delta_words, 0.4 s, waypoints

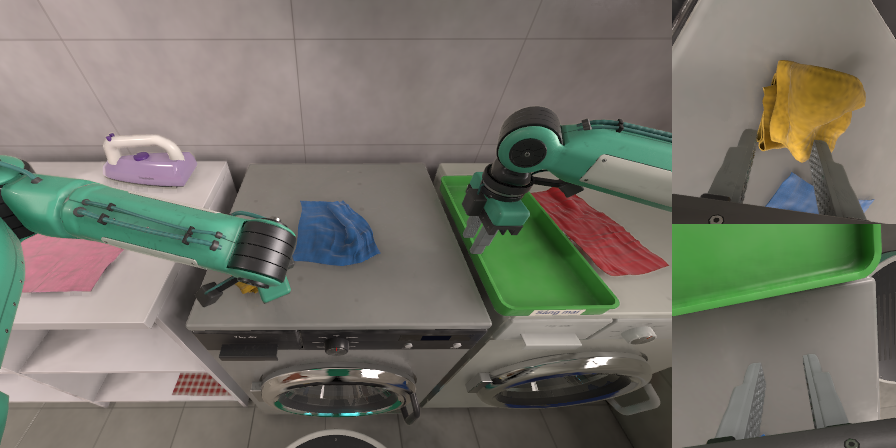R 265 392 347, 0 100 0, 0 0 -100, 30. L -138 459 315, -21 87 44, -39 -49 78, 41. Base. Head 0 45. Camera 510, 0 71 71, 100 0 0

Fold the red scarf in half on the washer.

R up 1 away 1 tipaway 0 L left 4 up 35 away 8 tipnear 19 cw 1 tipright 9 close 8 B500500500
